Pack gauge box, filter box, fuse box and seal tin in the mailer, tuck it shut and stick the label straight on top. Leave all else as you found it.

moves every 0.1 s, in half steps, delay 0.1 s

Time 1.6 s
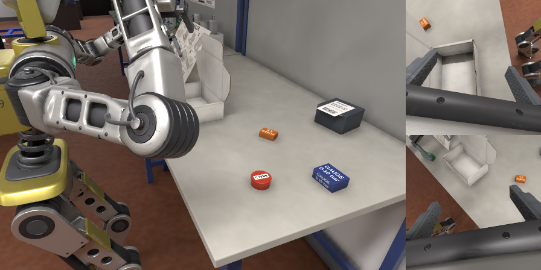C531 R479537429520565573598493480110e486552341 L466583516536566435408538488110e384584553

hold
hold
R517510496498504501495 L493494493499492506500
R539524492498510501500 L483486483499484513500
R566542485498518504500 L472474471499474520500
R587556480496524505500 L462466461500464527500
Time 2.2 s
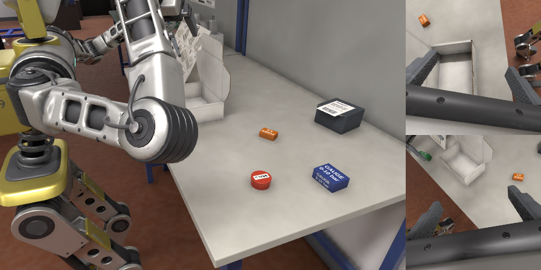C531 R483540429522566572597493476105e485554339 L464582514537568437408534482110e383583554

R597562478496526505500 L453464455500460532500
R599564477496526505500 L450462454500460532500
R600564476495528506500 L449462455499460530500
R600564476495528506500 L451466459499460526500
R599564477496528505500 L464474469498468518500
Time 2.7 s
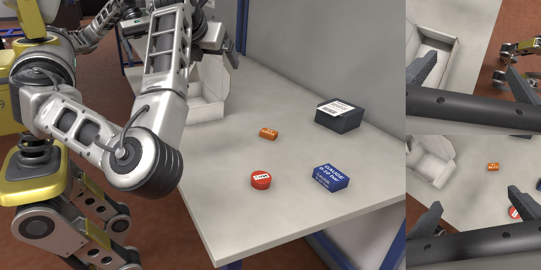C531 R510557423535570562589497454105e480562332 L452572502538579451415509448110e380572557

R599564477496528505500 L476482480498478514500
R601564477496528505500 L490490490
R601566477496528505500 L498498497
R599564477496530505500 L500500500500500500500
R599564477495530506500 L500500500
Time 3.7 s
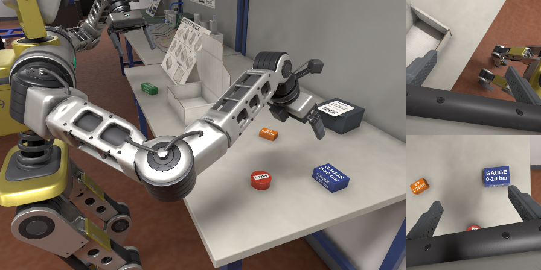C531 R565593410551580532553501415105e487573345 L446568497538582457425500434110e382568557

R576562486497520502500
R553554495498512501500
R527544503
R511526505
hold
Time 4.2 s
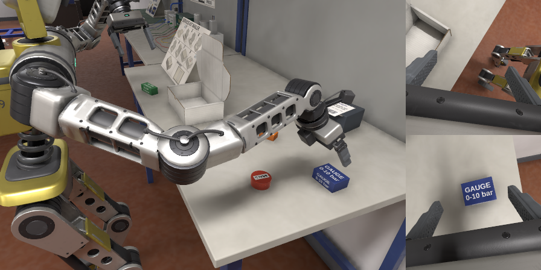C531 R582610407552582523540500409105e492576357 L446568497538582457425500434110e382568557

hold
hold
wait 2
R506512501500502500500
R510530500
R515548504
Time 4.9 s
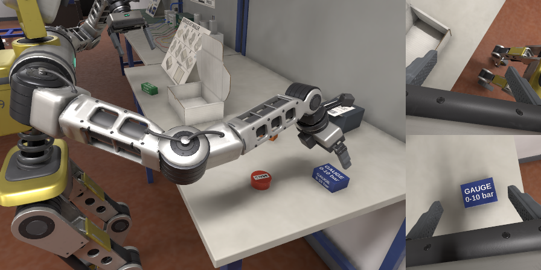C531 R582611407553582523540500408105e492577358 L446568497538582457425500434110e382568557

R518558504
R518560504500502500500
R516554506
R512542506
R508528504
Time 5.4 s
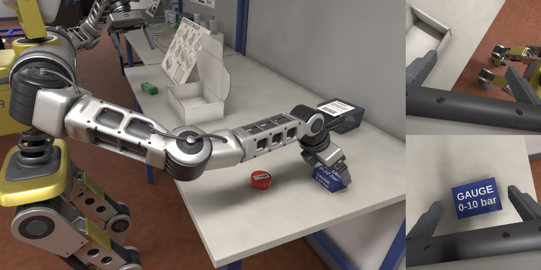C531 R587626409553582522539500408105e493581366 L446568497538582457425500434110e382568557

R503514500
hold
hold
hold
R500500500500500500460
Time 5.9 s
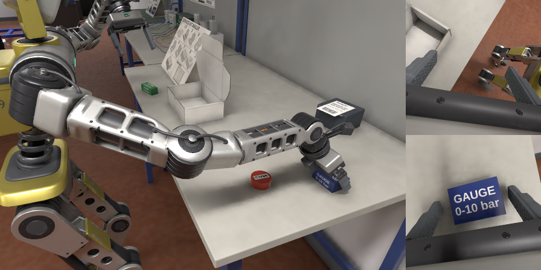C531 R588630409553582522539500408105e493582368 L446568497538582457425500434110e382568557

hold
hold
hold
R500496500
R500476500
R501448502
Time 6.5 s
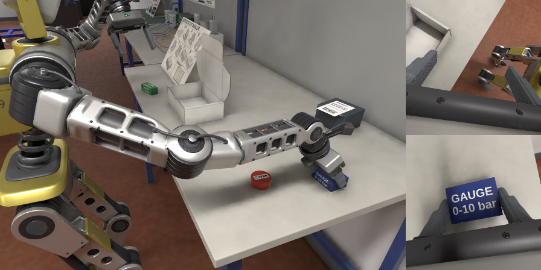C531 R588630409553582522539500408075e493582368 L446568497538582457425500434110e382568557

R501418502
R500398500
R499410498
R500438500
R501468502
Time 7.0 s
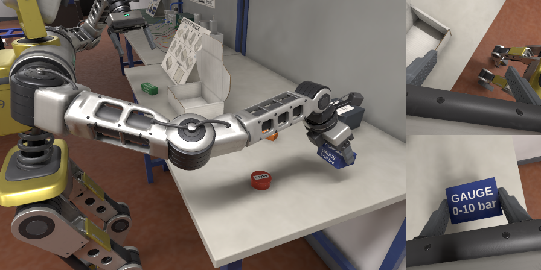C531 R588609409553582522539500408075e494573366 L446568497538582457425500434110e382568557

hold
hold
hold
B501500496
B506500486
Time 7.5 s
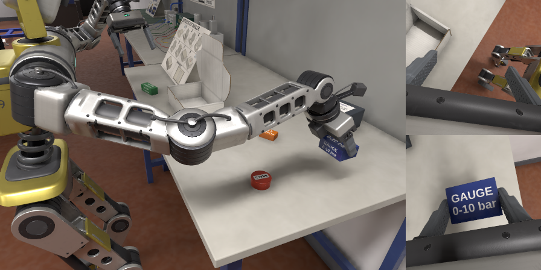C531 R588605409553582522539500408075e495571366 L446568497538582457425500434110e382568557

B512500472
R502502496 B517499457
B521499445
R499500496 L500500497 B525499437
L502500499 B527498432
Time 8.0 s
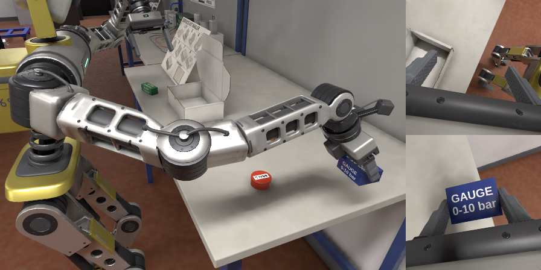C531 R591605381556582514524500403075e493571355 L464568491531582452416500446110e406568559

R502500499 B528498430
B527498432
B525499437
B522499446
B517499457
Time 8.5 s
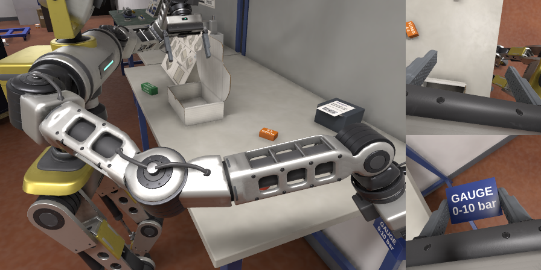C531 R587605335557582500499500400075e485571334 L493568473518582446405500469110e454568555

R500498503 B511499470
B505500485
R501496504 L498500504 B498500492
R501498504 L498500504 B488500485
R497498500 B476501470
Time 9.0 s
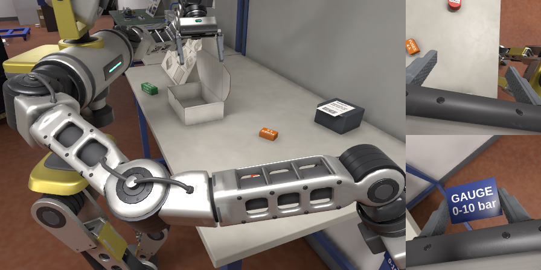C531 R582605321557582494490500400075e480571327 L499568467513582444403500478110e472568549

R494498495 L495498496 B465502455
B456502443
B450503435
R497498500 B447503431
L500500500 B447503431
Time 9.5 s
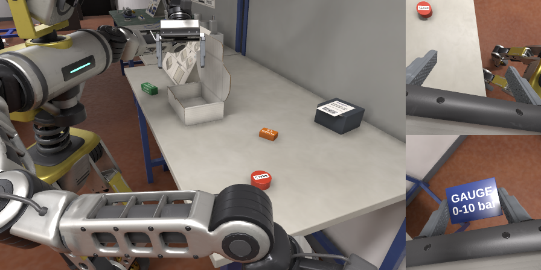C531 R534605295555582483470500405075e441571322 L482568454501582443400500498110e472568542

B450503434
B455503441
B463503451
B473502464
R506500501 L504500502 B484500478
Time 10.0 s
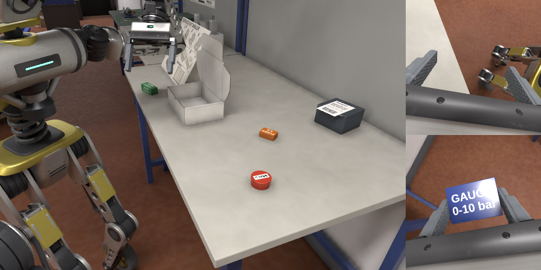C531 R476605278550582471450500414075e388572326 L462568445489582444402500520110e472568532

B493500494
R506502501 B493500509
B484499523
L498500504 B471499536
R498494504 L493498505 B460498548
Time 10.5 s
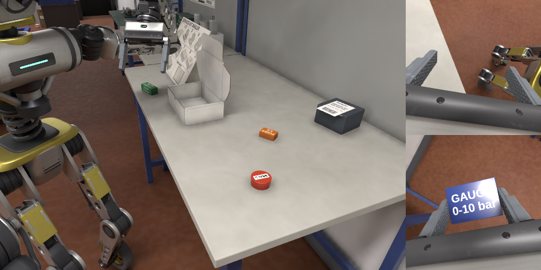C531 R475606284550582473452500412075e382571330 L456568451490582444402500518110e466568536

L496498505 B453498558
B448497565
R500498500 B444497570
L498500501 B442496572
R500498503 B443496572
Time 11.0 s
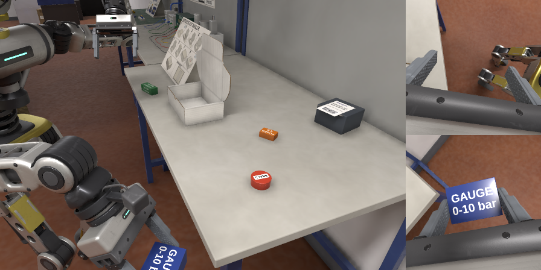C531 R486605327555582485474500403075e385571348 L427568484504582443400500494110e420568567

B446496568
R499502498500498500500 B451497562
B458498553
R500500497 B466499542
B476499530
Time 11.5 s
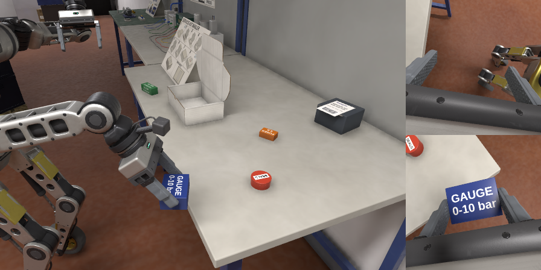C531 R486605370558582499499500400075e384571367 L392568509517582445405500470110e362568589

R500500497 L503500498 B487499517
R500502497 B499500507
R502504496 L503502498 B512500509
B525501519
B536501531
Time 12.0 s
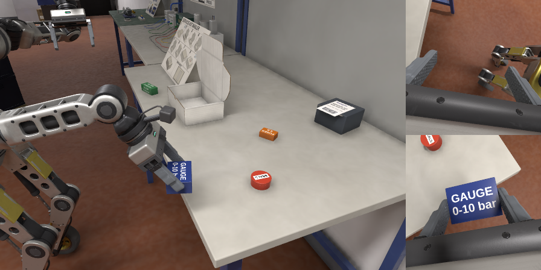C531 R490605380558582503505500400075e386571372 L388568513521582447407501464110e349568591

R502500503 B545502540
R502500503 B553502546
L501500502 B559503550
B561503553
B560503553
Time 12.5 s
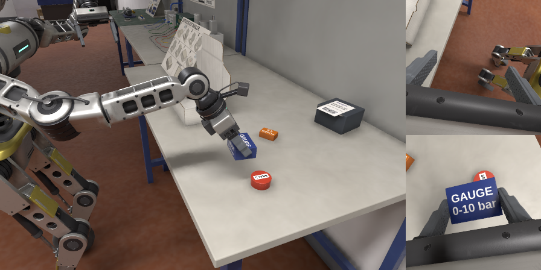C531 R531605415556582512522500402075e426571387 L408568528529582451414500449110e355568598

B556503549
B550502543
B542501536
B531501527
B519501517
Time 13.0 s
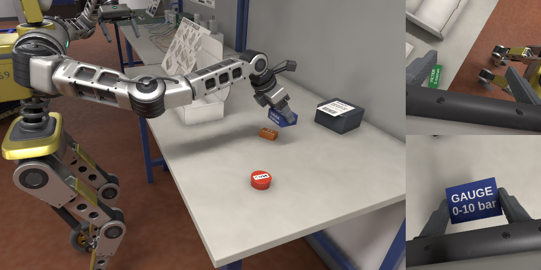C531 R564606455553582521538500407075e468571412 L424568546537582456424500435110e361568606

R497496495
R497496495 L498498497
R498498497500502500500
hold
R501500502
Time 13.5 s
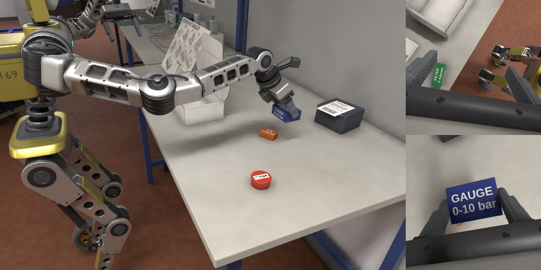C531 R567605459553582522539500408075e474571416 L425568548538582457425500434110e361568608

hold
hold
hold
R497498500 L501502502501500502460
R481494504 L500518510506502505460
R461490508502500499500 L503538522510502510470
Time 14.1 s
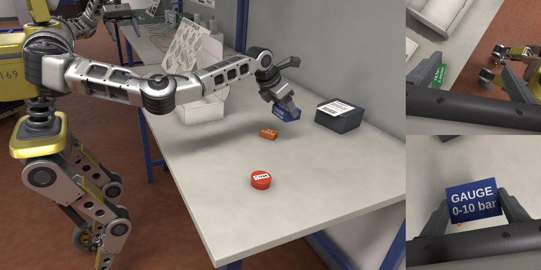C531 R566605459553582522539500408075e474571416 L425568548537583458425500434081e362568608

R433482513503502500500 L507566541515504514500
R408476519503502500500 L511588561519504516500
R396472522504500499500 L514592571513502511500
R394474524506500501500 L517588576504502499500
R394474524506502501500 L521584578496500491500
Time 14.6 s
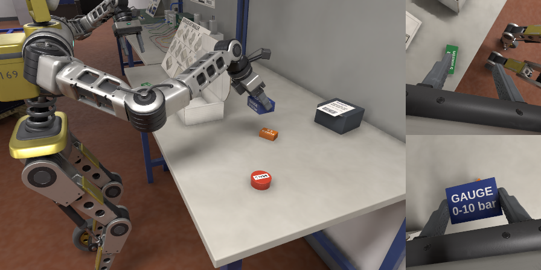C531 R544599464554581524538502407075e468574401 L428589563526591467423499437066e356570607

R394476524504502499500 L520578574490498485500
R404482524503504498500 L516558550485496486500
R415492526503504498500 L512540524484494487500
R429504538502504496500 L512540504489494491500
R439514556 L510542493
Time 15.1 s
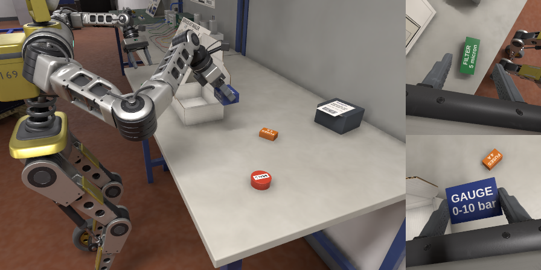C531 R518595471557578525535505406075e464575392 L432607576536583457424500435066e341559606

R443522575497500500500 L505528494499498498500
R442522585496500501500 L503508498
R439520590495498503500
R440520592496498505500
R443520592496498505500e519506597
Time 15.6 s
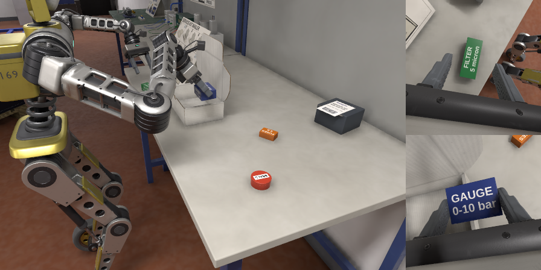C531 R501601492556580523535502406075e470580409 L434611575538582457425500434066e341561606

R445518585495498503500e518486588
R457514564497498502500e511482568
R472510544500498503500e507482544
R486506522500498503500
R496500505
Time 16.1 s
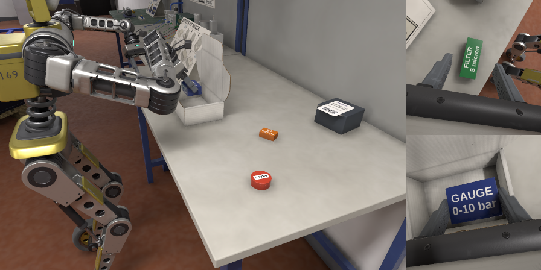C531 R490605510554582521536500407075e474578430 L434611575538582457425500434066e341561606

R499500498500500500500
hold
R500502500
R501516502
R504536502
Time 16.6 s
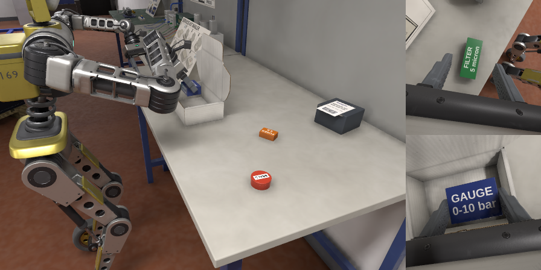C531 R489605511554582521536500407075e474578431 L434611575538582457425500434066e341561606

R506560501
R503576500
R502578499
R500568500
R500550500
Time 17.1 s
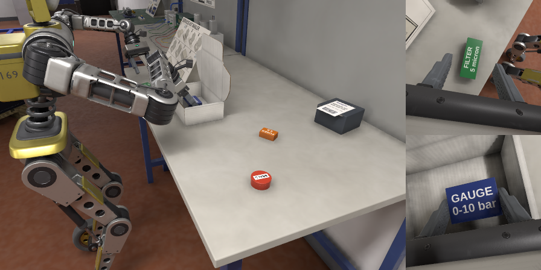C531 R490623511553582521536500407075e471586429 L434611575538582457425500434066e341561606

R498532501
R499514498
R500504500
hold
hold
R500500500500500500514
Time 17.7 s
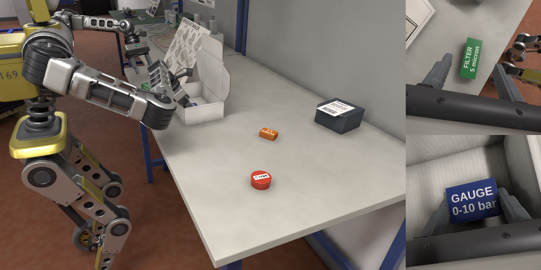C531 R490629511554582521536500407075e470589428 L434611575538582457425500434066e341561606

R500500500500500500509
hold
hold
R500490500
R500470500
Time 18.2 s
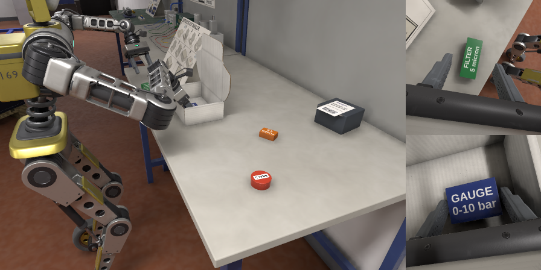C531 R490629511554582521536500407084e470589428 L434611575538582457425500434066e341561606

R500444500
R500422500
R503410498
R506412491500496500500
R518432473501488502500
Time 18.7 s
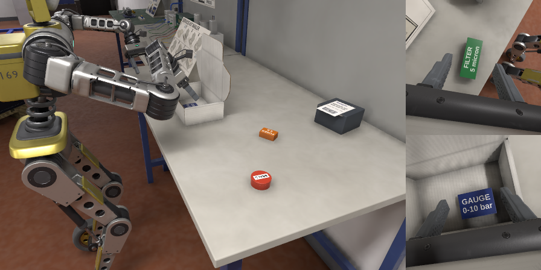C531 R491610511554582521537500407084e472582429 L434611575538582457425500434066e341561606

R535460449503480505500
R548482429505472507500
R554490417503466505500
R562488414502464503500
R571486418498464501500
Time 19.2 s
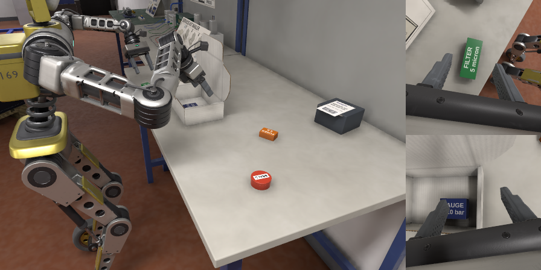C531 R502602493543583535558504419084e471576408 L434611575538582457425500434066e341561606

R579484425492466496500
R585484430490468493500
R590490436491472491500
R596504442495480493500
R599516449
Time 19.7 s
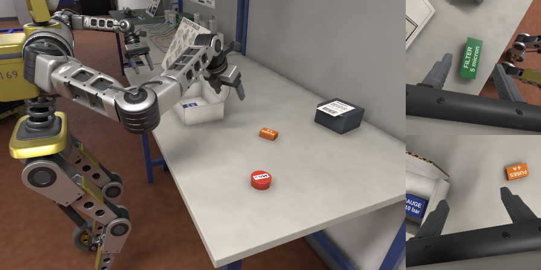C531 R526598474535584542579497439084e466571394 L434611575538582457425500434066e341561606

R599526457502498499500
R592536464504502499500
R579542473506504501500
R557546487
R531546502502502499500
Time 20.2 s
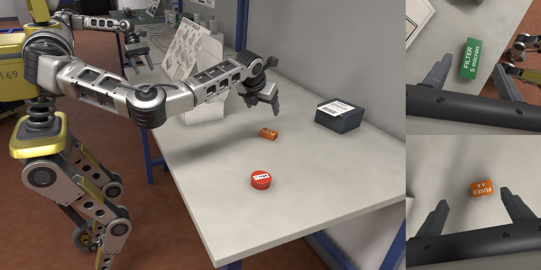C531 R550607463534582545580500440084e469573402 L434611575538582457425500434066e341561606

R511536509
hold
hold
R500500500
hold
hold
